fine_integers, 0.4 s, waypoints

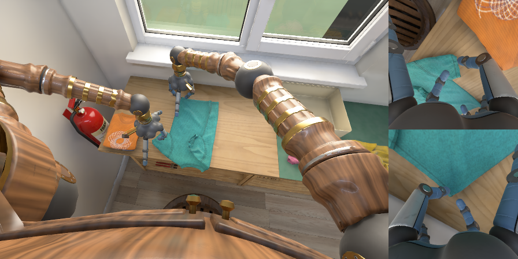R 746 188 887, -1 1 -100, 1 100 1, 30, tips 0 -25 179, 146 0 157, 0 25 179, -143 0 160. L 454 281 890, 0 0 -100, 0 100 0, 36, tips 0 28 179, 146 0 157, 0 -28 178, -146 0 158. Base. Camera 102 14 1709, 46 7 -88, 15 -99 0
74585,18762,88746,-85,-31358,-82,2982,0,-2485,17905,14585,-5,15732,-22,2457,17903,-14302,14,16025,45416,28076,89047,-31,-31405,14,3624,0,2785,17871,14643,-18,15722,16,-2799,17841,-14567,13,15754,0,0,0

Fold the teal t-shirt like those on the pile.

74682,19009,86013,-90,-31359,-96,2966,0,-2472,17900,14550,-6,15735,-20,2491,17911,-14639,14,15697,44933,27967,85900,-26,-31406,3,3628,0,2788,17867,14641,-20,15736,16,-2812,17838,-14530,14,15825,0,9,2
